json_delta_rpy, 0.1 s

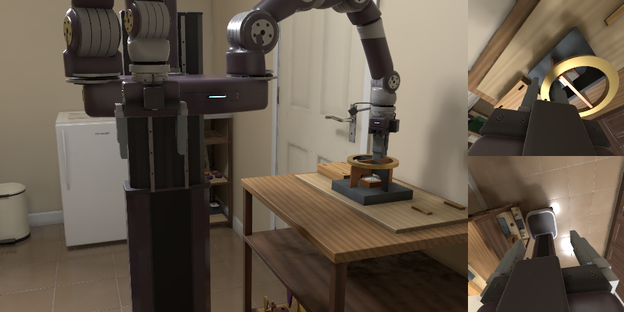R 334 -104 251, 0 0 -100, 0 -100 0, 94. L 23 617 115, 0 0 -100, 60 -80 0, 30. Base. Camera 1148 -221 426, -92 31 -23, 32 95 0

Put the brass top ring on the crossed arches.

{"right": {"position": {"x": -0.1, "y": -0.3, "z": 0.0}}, "left": {"grip": 0.34}}
